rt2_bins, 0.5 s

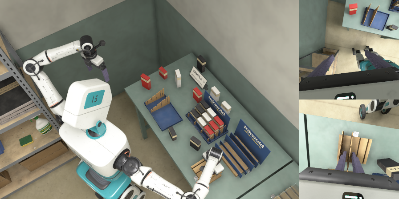R 369 -508 53, 0 0 -100, 34 94 0, 22. L 347 270 412, 0 0 -100, 0 -100 0, 128. Base. Camera -188 -675 1716, 37 39 -84, 62 -78 -8

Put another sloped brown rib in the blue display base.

0 128 128 124 128 128 128 255 128 128 128 128 128 128 0 128 128 128
